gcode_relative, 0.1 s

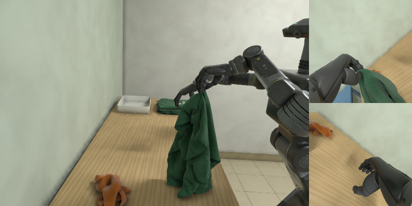R 491 -212 282, 3 0 -100, 100 -1 3, 55, tips 15 12 124, 21 81 125, 4 82 125, -12 82 122, -28 85 109. L 456 135 467, 38 -7 -92, -91 16 -39, 0, tips 12 -49 120, 22 -57 126, 3 -58 126, -12 -50 122, -27 -53 109. Base. Camera 610 1054 678, 4 -96 -29, -100 -6 5

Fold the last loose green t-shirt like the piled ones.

T1 G91 G1 X-0.2 Y-0.3 Z0.0 A0.0 B0.0 C0.0 S55.3
T2 G91 G1 X2.7 Y-7.5 Z17.2 A0.1 B-1.9 C-1.3 S0.0
